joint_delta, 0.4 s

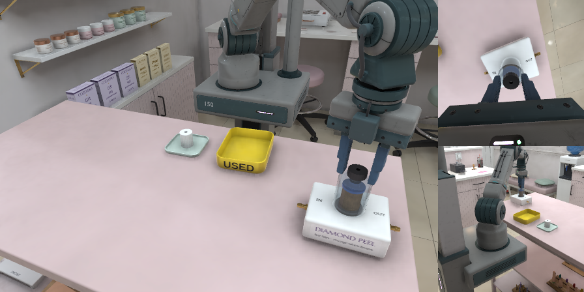R joints -35 49 6 58 -5 73 55, 579 403 134, 0 0 -100, 26 97 0, 39. Torso joints 516. Base. Camera 1031 366 445, -76 -36 -54, -40 92 -4

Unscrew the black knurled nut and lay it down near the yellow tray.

R453500403497578501986500 B500500500
